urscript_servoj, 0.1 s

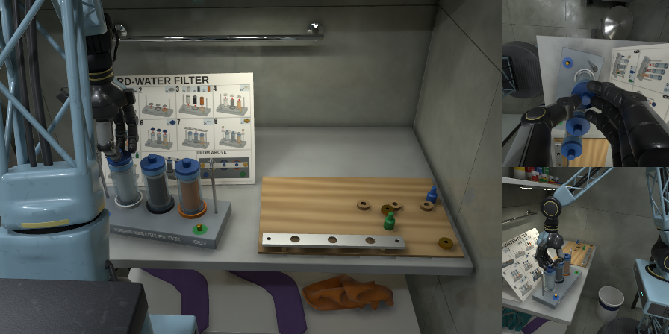R joints -3 21 14 113 -7 45 20, 632 139 197, 3 0 -100, 100 0 3, 15, tips 0 -19 175, 30 11 176, 0 19 178, -30 11 176. Torso joints 466. Base. Camera -258 -245 780, 81 7 -58, 6 -100 -3
servoj([-0.0447, 0.3657, 0.2359, 1.9701, -0.1276, 0.7891, 0.3521])
rq_move(230)
set_thumb([0.000, -0.019, 0.175])
set_index([0.030, 0.011, 0.176])
set_middle([0.000, 0.019, 0.178])
set_ring([-0.030, 0.011, 0.176])
set_torso([0.466])
set_base([0.000, 0.000, 0.0000])

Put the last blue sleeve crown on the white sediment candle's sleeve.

servoj([-0.0470, 0.3733, 0.2337, 1.9749, -0.1308, 0.7760, 0.3550])
rq_move(255)
set_thumb([0.000, -0.013, 0.173])
set_index([0.030, 0.010, 0.176])
set_middle([0.000, 0.009, 0.174])
set_base([0.000, 0.000, 0.0004])
